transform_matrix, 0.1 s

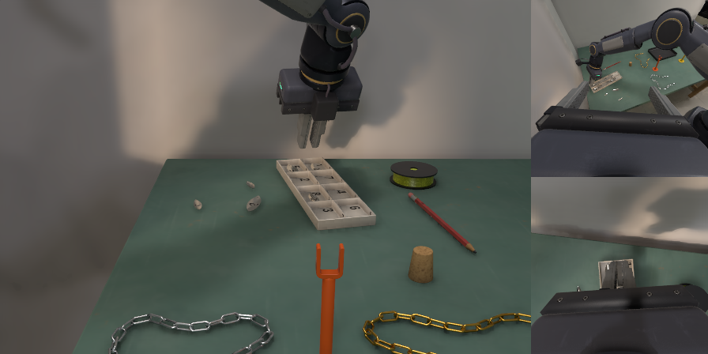R 704 -90 872, 20 42 -89, 90 -43 0, 9. L 399 33 1198, 47 -74 -48, -87 -49 -11, 110. Camera 121 -756 1143, 56 75 -36, 80 -60 0
right matrix: 0.379 0.904 0.196 0.704 0.801 -0.427 0.421 -0.090 0.464 -0.003 -0.886 0.872; gripper: 0.009
left matrix: 0.155 -0.866 0.475 0.399 -0.469 -0.487 -0.737 0.033 0.870 -0.108 -0.482 1.198; gripper: 0.110

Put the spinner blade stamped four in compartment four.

right matrix: 0.391 0.904 0.172 0.712 0.825 -0.427 0.370 -0.093 0.408 -0.003 -0.913 0.863; gripper: 0.010
left matrix: 0.154 -0.866 0.475 0.399 -0.469 -0.487 -0.737 0.033 0.870 -0.109 -0.481 1.198
